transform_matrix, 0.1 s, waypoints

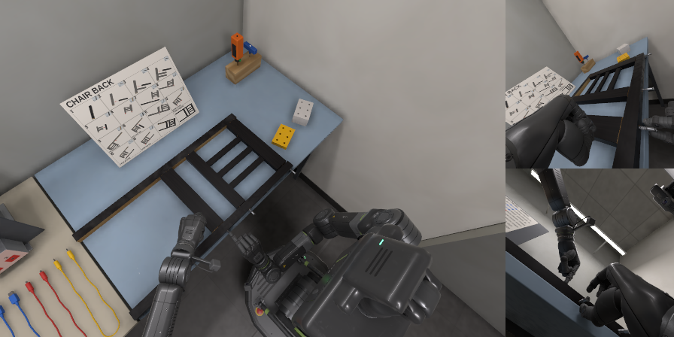R 393 85 14, 100 2 4, -5 7 100, 13, tips 15 28 124, 15 67 126, 6 43 73, -10 40 65, -21 39 59. L 488 134 68, 15 -31 -94, -62 71 -33, 0, tips 21 -44 80, 17 -48 125, 6 -44 75, -10 -41 66, -22 -39 60. Base. Camera 276 184 930, 26 -34 -90, -71 -70 7
right matrix: -0.015 -0.046 0.999 0.393 0.997 0.069 0.018 0.085 -0.070 0.997 0.044 0.014; gripper: 0.013; thumb: 0.015 0.028 0.124; index: 0.015 0.067 0.126; middle: 0.006 0.043 0.073; ring: -0.010 0.040 0.065; little: -0.021 0.039 0.059
left matrix: -0.772 -0.618 0.147 0.488 -0.629 0.711 -0.314 0.134 0.090 -0.335 -0.938 0.068; gripper: 0.000; thumb: 0.021 -0.044 0.080; index: 0.017 -0.048 0.125; middle: 0.006 -0.044 0.075; ring: -0.010 -0.041 0.066; little: -0.022 -0.039 0.060
base: 0.000 0.000 0.000

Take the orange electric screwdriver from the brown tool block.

right matrix: -0.015 -0.045 0.999 0.393 0.997 0.069 0.018 0.086 -0.070 0.997 0.044 0.014; index: 0.015 0.066 0.125; middle: 0.006 0.043 0.074; ring: -0.010 0.040 0.066; little: -0.021 0.040 0.058
left matrix: -0.773 -0.618 0.143 0.488 -0.628 0.714 -0.310 0.134 0.090 -0.330 -0.940 0.067; thumb: 0.021 -0.044 0.081; index: 0.016 -0.049 0.124; little: -0.023 -0.039 0.061
